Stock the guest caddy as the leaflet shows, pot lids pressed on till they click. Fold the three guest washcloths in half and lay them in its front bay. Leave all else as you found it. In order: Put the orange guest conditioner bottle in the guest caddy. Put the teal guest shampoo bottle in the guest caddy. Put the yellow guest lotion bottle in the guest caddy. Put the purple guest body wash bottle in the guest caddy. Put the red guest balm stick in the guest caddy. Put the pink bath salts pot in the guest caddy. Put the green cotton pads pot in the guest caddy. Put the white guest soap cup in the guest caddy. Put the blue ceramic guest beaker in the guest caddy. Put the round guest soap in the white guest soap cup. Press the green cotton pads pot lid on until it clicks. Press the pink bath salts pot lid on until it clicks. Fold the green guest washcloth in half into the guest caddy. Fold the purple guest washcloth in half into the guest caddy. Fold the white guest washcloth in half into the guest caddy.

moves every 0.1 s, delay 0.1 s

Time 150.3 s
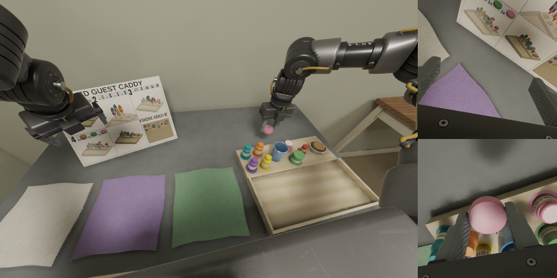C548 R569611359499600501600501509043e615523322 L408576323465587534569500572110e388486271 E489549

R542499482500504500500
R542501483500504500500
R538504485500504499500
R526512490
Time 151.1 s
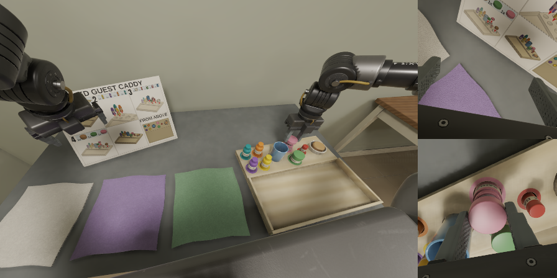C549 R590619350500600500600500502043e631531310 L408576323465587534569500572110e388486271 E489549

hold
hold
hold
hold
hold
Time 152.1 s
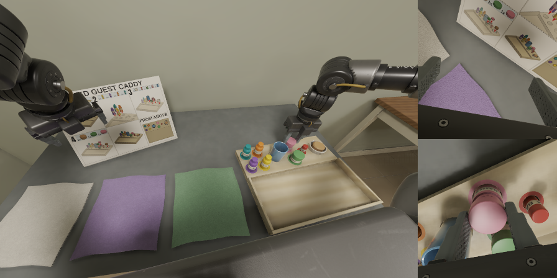C548 R590621351500600500600500502043e631532311 L408576323465587534569500572110e388486271 E489549

R500503500
R500503500
R500503500
R500503500
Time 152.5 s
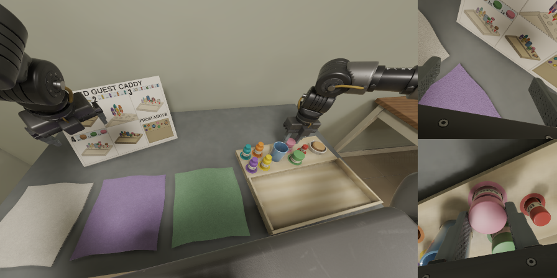C548 R590622351499600500600501502043e631533311 L408576323465587534569500572110e388486271 E489549

R500503499e500498500
R500503499
R500503500
R500503500
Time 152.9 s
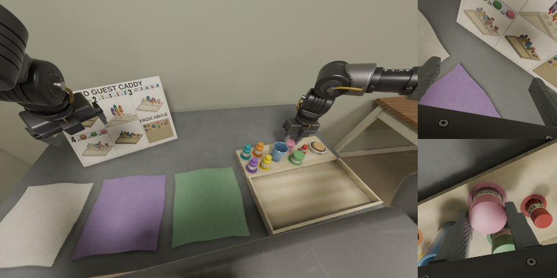C548 R590624351500600500600500502043e631533311 L408576323465587534569500572110e388486271 E489549

R500500500
hold
hold
hold
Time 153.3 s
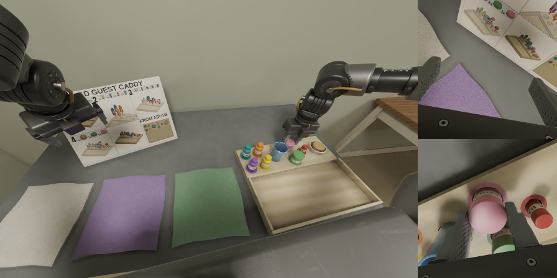C548 R590624351499600500600501502043e631533311 L408576323465587534569500572110e388486271 E489549

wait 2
R500501500
R500503500
R500505500
R500507500
R500507500500500500500
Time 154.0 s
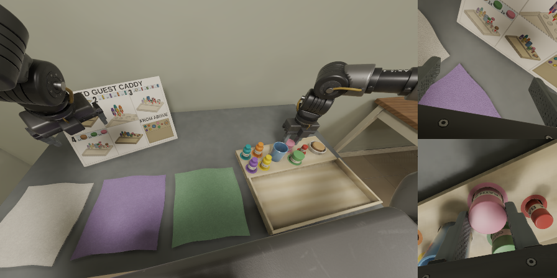C548 R590624351500600500600500502043e631533312 L408576323465587534569500572110e388486272 E489549

R500507500
R500508500
hold
hold
R501509500
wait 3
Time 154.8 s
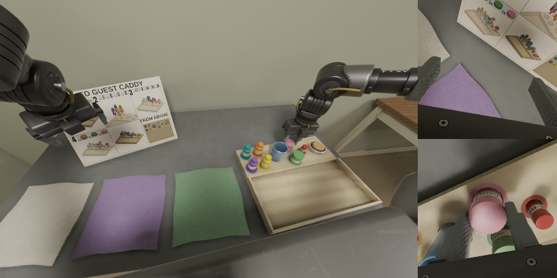C548 R590624351500600501600500502043e631533312 L408576323465587534569500572110e389486272 E489549

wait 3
R501503501
R500503500
R500502500
R500500499
R500497499
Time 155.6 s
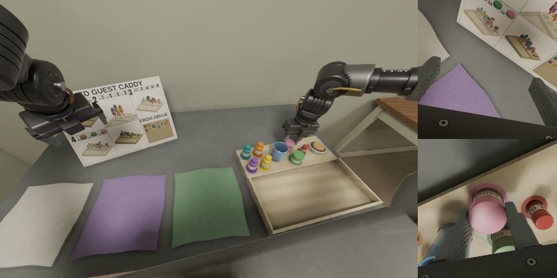C548 R590624351500600500600500502043e631533311 L408576323465587534569500572110e388486271 E489549

R500496500
R500496500
hold
hold
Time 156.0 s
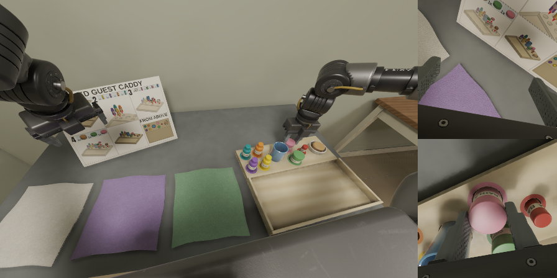C548 R590623351500600500600500502043e631533311 L408576323465587534569500572110e388486271 E489549

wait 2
R500501500
R500502500
R500503500
R500503500
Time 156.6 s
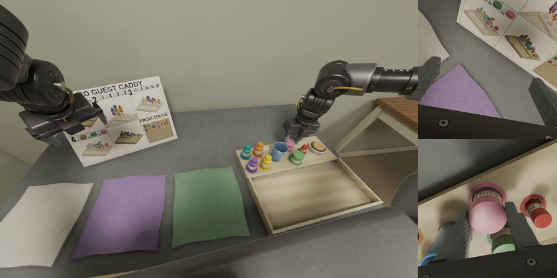C548 R590624351500600500600500502043e631533311 L408576323465587534569500572110e388486271 E489549

R500503500
R500502500
R500500500
hold
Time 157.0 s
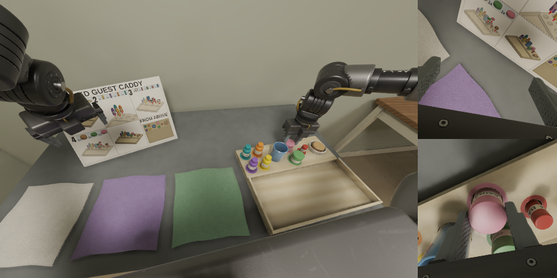C548 R590624351500600500600500502043e631533312 L408576323465587534569500572110e388486271 E489549

hold
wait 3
R500500500500500500511
hold
hold
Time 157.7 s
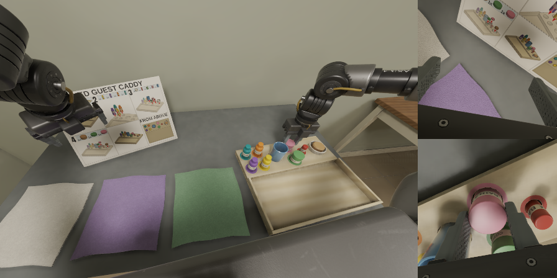C548 R590624351500600500600500502049e631533311 L408576323465587534569500572110e388486271 E489549

hold
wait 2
R499495499 L501501500500498500500
R499490499 L502502499500495499500
R499482500 L504503499500491498500e512495504
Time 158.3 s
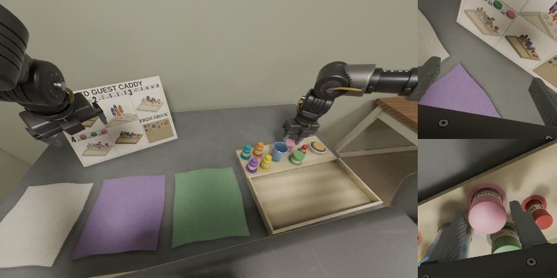C548 R590623351500600500600500502054e631532311 L409576323464587533568500573110e389486272 E489549

R499477500 L506504499500488497496e518491504
R493471498 L508506499500485497500e519493508
R488470496 L508507498500483497497e516499511
R481474495500502500500 L508509498499482496500e513503513
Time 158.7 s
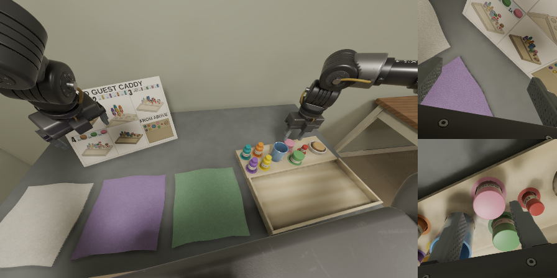C548 R588613350499600501600501502054e630527310 L411578323462589526553498585103e396484275 E489549

R478481495500505500500e488483505 L508508498499482496500
R479490494499509500500e488486506 L509508498500482496500
R480496494499511500497 L510508498500482496496
R480499494500513500500 L510508498500482496500
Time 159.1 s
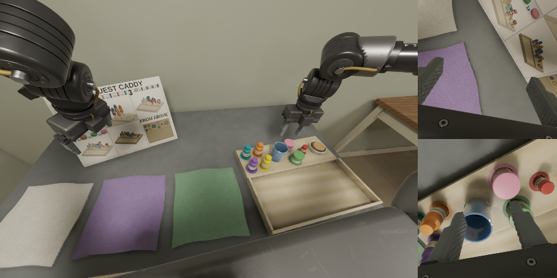C548 R580606348500600500600500493054e626522312 L415582322462591516529496596099e401486280 E489549

R479500494500513500500 L510507498500482496500
R480500494500513500500 L510508498500481496500
R480500494500513500500 L510508498499481496496
R480500494500513500500 L510508498499482496500
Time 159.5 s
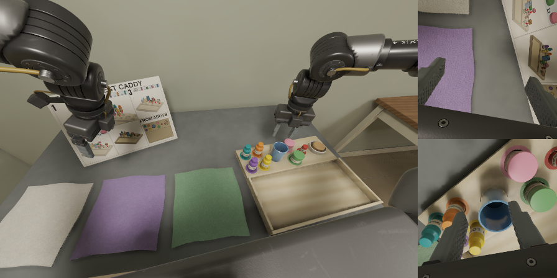C548 R571606346500600501597500475051e621520316 L419585321464593505503495600095e403489285 E489549

R479500494500513501500 L510507498500482496500
R480500494500513501500 L510508498500482496500
R480500494499513500497 L510508498500482496496
R480500494499513500500 L510507499500482496500
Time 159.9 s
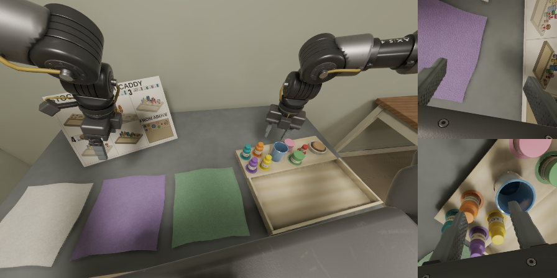C548 R563606343500600501590500457051e616519320 L423588320469595496476496597091e403492288 E489549

R480500494500513500497e484494508 L510507499500482496500e498507506
R480500494500513500500 L510508499499482496500e497507505
R480499494500513500500 L511508498500481496496
R480500494500513500500 L511508499501481497500
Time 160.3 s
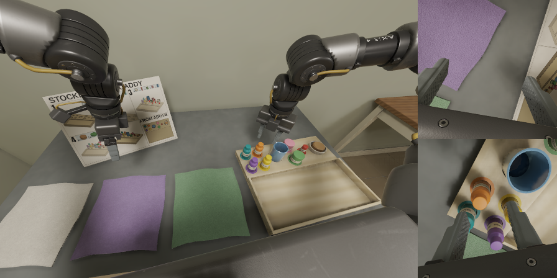C548 R555606341500600500580500441047e609517323 L427591320477597488452499588087e402496291 E489549

R480500494500513500500 L510507500502482498500
R480502494500513501500 L510507500502482498500
R479504493500513501500 L511507499503482499495
R479507492500513500500 L511508499503481499500
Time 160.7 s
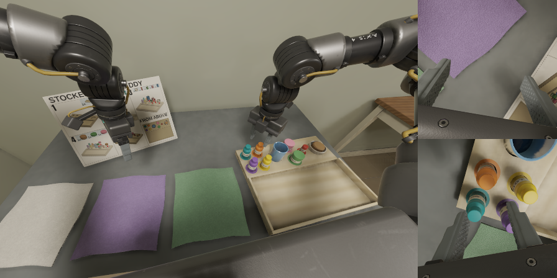C548 R546607338500600500568500426047e602517327 L432594320483598486430499572083e401500293 E489549

R479510492500513500500 L510508500503481499500
R479512492500513500500 L510508500502481499500
R479513491500513500500e478503510 L510508500502482499496
R480513491500513500500 L511507500503482499500
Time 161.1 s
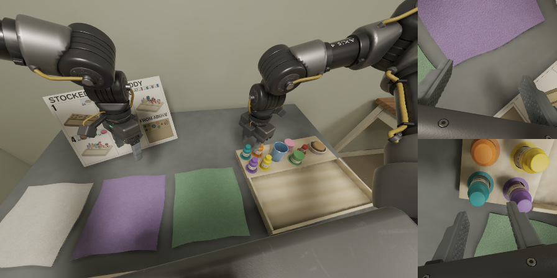C548 R538611335500600500553500415047e593519332 L436597320488598485413497550078e399504295 E489549

R480512491500513501500 L510507500503482499500
R479512491500513501500 L510507500503481499500e498506503
R479512492500513500500 L510508500502481499496
R480513491500513500500 L510508500502481499500
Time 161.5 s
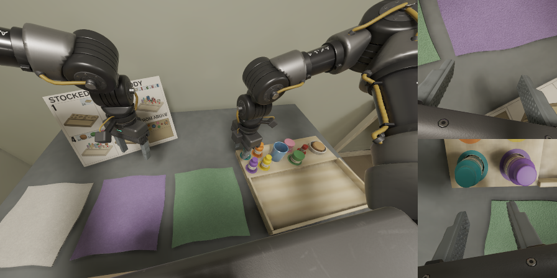C548 R529616332500600500536500407047e583522335 L440600320493599487403496525074e398507297 E489549

R480513492500513500500 L510507501503482499500
R482512492500512500500 L510507501503482499500
R485509494500510501500 L511507500502482499495
R489507495500507501500 L510508500502481499500
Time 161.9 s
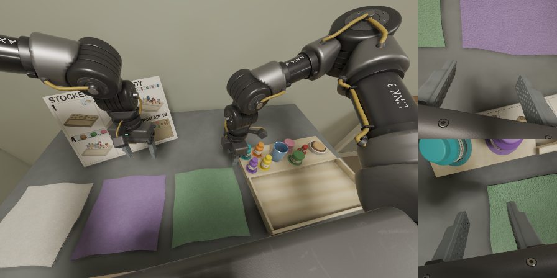C548 R521621328501600500519500402047e575526338 L445604320498599489400497499070e397510298 E489549

R492504497500505500500 L511508500503481499500
R496502498 L510507501503481499500
L510507500503482499496
L510507500502482500500e503505504
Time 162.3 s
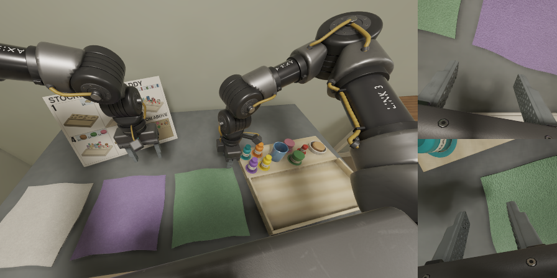C548 R519623327500600500513500401047e572527339 L449607320501600492404499472065e397514300 E489549

L510507500501482500500e506504505
L510507501501481501500
L509508501501481501496
L509508500500481501500
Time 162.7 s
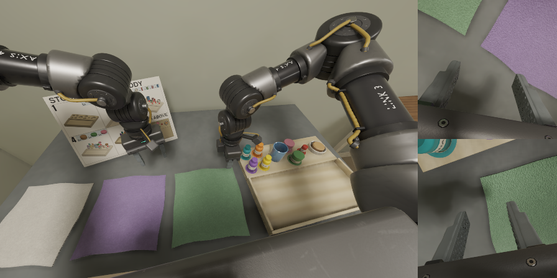C548 R519623327500600500513500401047e572527339 L453610321502600495415499448061e399517302 E489549

L509507500500481500500
L510507500501482501500
L510507500501482501496
L510507500501482501500
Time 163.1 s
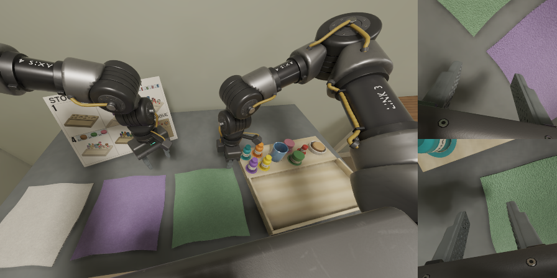C548 R519623327500600500513500401047e572527339 L457613321502600496432499427057e402520305 E489549

L509508500501481501497
L509508500500481501500
L509507501500481500500
L510507500501481501500e510504505
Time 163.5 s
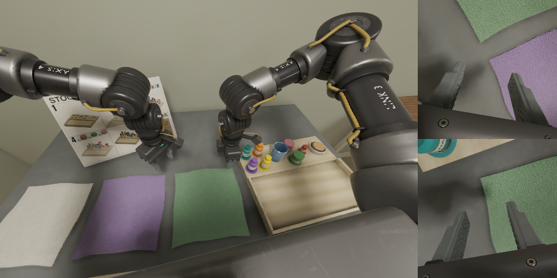C548 R519623327500600500513500401047e572527339 L460616321502600497451499413054e405522307 E489549

L509507500501482501496e512505505
L509507500501482501500e511506505
L509507500501481501500e509507505
L509508500500481501500e510507505
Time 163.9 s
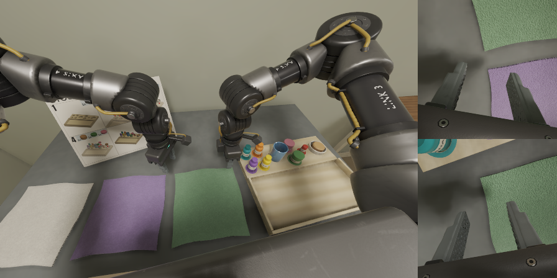C548 R519623327500600500513500401047e572527339 L464619321501600499476499403050e408525309 E489549

L509508500500482500497e510508505
L509506500501484500500
L507505500501486501500
L505504500500489501500
